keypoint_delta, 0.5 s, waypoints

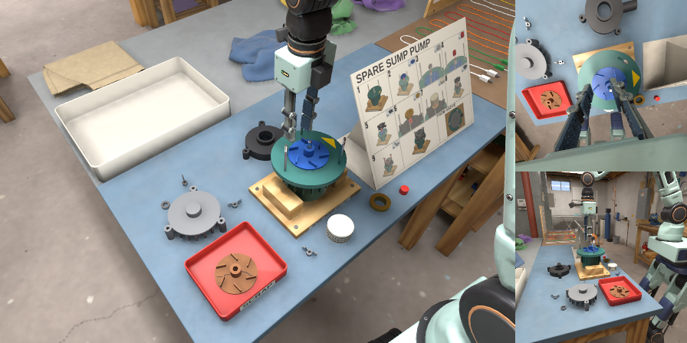R 72 505 550, -1 100 1, 75 0 66, 37. Base. Camera 724, -2 76 65, 100 3 0

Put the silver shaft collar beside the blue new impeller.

R326546502511500496492501502
